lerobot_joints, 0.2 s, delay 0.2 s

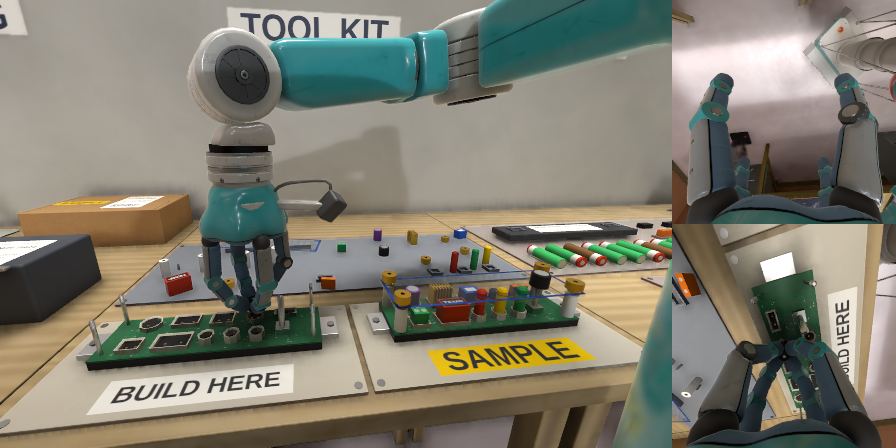R joints 77 58 -77 118 86 -81 -6, 396 -198 891, 0 0 -100, 15 99 0, 7, tips 0 -10 122, 11 0 123, 0 10 122, -10 0 123. L joints 89 103 -54 119 -59 107 -46, 311 398 1148, 0 0 -100, 0 -100 0, 126, tips 0 73 123, 73 0 123, 0 -73 123, -73 0 123. Torso joints 421. Base. Head -46 17. Camera 142 -67 1059, 67 -69 -29, -72 -70 0
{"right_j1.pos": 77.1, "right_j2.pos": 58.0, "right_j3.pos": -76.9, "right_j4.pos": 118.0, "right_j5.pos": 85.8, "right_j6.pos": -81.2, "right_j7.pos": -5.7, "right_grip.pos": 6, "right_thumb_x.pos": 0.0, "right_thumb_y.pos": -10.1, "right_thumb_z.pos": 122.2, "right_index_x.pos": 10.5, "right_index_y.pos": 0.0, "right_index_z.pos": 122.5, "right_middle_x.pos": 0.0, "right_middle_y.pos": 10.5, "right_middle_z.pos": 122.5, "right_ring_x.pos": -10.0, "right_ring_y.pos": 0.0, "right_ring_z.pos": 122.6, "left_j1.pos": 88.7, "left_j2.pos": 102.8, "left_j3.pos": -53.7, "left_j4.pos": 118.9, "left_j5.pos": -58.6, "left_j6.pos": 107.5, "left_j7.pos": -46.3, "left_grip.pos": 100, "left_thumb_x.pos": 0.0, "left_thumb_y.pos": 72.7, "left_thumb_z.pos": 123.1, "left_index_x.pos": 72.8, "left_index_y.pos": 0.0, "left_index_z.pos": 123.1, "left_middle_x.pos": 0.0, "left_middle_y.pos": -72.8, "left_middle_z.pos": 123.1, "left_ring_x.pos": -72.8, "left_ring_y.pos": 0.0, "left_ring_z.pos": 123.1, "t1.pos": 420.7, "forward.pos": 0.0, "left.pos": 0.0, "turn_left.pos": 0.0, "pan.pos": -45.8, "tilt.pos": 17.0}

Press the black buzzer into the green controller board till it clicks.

{"right_j1.pos": 76.6, "right_j2.pos": 57.7, "right_j3.pos": -77.4, "right_j4.pos": 118.0, "right_j5.pos": 84.7, "right_j6.pos": -81.0, "right_j7.pos": -5.4, "right_grip.pos": 0, "right_thumb_x.pos": 0.0, "right_thumb_y.pos": 9.2, "right_thumb_z.pos": 109.1, "right_index_x.pos": -18.4, "right_index_y.pos": 0.0, "right_index_z.pos": 100.6, "right_middle_x.pos": 0.0, "right_middle_y.pos": -17.8, "right_middle_z.pos": 100.4, "right_ring_x.pos": 18.9, "right_ring_y.pos": 0.0, "right_ring_z.pos": 100.3, "left_j1.pos": 88.7, "left_j2.pos": 102.8, "left_j3.pos": -53.7, "left_j4.pos": 118.9, "left_j5.pos": -58.6, "left_j6.pos": 107.5, "left_j7.pos": -46.3, "left_grip.pos": 100, "left_thumb_x.pos": 0.0, "left_thumb_y.pos": 72.7, "left_thumb_z.pos": 123.1, "left_index_x.pos": 72.8, "left_index_y.pos": 0.0, "left_index_z.pos": 123.1, "left_middle_x.pos": 0.0, "left_middle_y.pos": -72.8, "left_middle_z.pos": 123.1, "left_ring_x.pos": -72.8, "left_ring_y.pos": 0.0, "left_ring_z.pos": 123.1, "t1.pos": 420.7, "forward.pos": 0.0, "left.pos": 0.0, "turn_left.pos": 0.0, "pan.pos": -45.7, "tilt.pos": 17.0}
